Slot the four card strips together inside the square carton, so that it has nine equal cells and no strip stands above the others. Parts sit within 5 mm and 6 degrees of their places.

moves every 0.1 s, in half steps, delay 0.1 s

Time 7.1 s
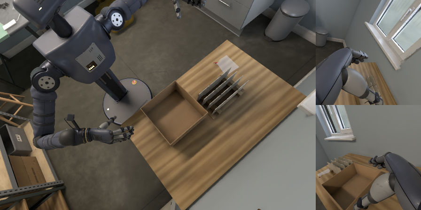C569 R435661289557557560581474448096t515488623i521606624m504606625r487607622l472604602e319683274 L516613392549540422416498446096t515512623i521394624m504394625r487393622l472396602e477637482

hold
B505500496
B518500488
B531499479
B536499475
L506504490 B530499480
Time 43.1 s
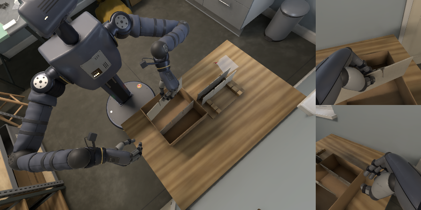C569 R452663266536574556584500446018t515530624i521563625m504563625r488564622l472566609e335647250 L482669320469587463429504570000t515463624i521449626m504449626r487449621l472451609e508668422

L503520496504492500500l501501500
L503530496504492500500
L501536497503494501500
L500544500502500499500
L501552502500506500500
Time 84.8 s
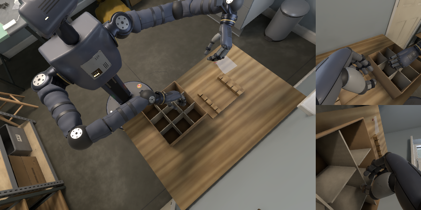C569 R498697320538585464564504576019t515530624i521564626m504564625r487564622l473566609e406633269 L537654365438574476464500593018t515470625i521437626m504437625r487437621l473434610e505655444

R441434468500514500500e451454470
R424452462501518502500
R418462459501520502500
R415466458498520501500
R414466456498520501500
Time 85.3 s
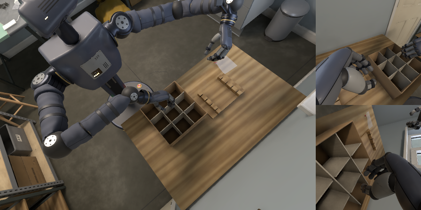C569 R482681312533585460574504567019t515530624i521564626m504564625r487564622l473566609e391623261 L537654365438574476464500593018t515470625i521437626m504437625r487437621l473434610e505655444

R414466456500522500500e421474473
R416466455501522502500e419472478
R417468457499520503500e420476483
R420468459499520503500e423482488
R430472464501518502500e424486492
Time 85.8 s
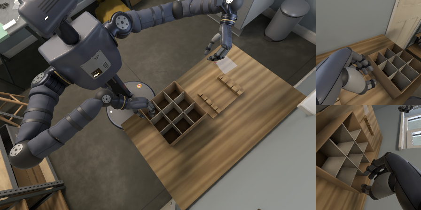C569 R458671300525585454585504552019t515530624i521564626m504564625r487564622l473566609e369616253 L537654365438574476464500593018t515470625i521437626m504437625r487437621l473434610e505655444

R448478472500514500500
R464486481500510500500
R482494492 L500500500
hold
hold
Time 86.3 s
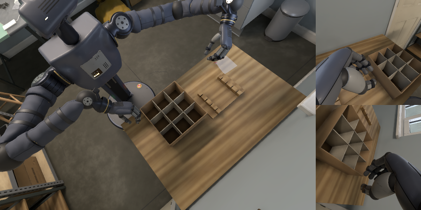C569 R445666293520585452591503542019t515530624i521564626m504564625r487564622l473566609e355615252 L537654365438574476464500593018t515470625i521437626m504437625r487437621l473434610e505655444

hold
hold
hold
hold
hold
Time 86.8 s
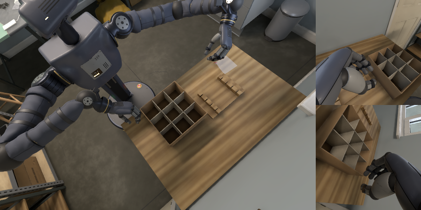C569 R445666293519585452591504542019t515530624i521564626m504564625r487564622l473566609e356614252 L537654365438574476464500593018t515470625i521437626m504437625r487437621l473434610e505655444

hold
hold
hold
hold
hold
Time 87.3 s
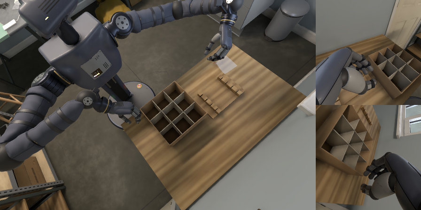C569 R445666293519585452591504542019t515530624i521564626m504564625r487564622l473566609e356614252 L537654365438574476464500593018t515470625i521437626m504437625r487437621l473434610e505655444

done
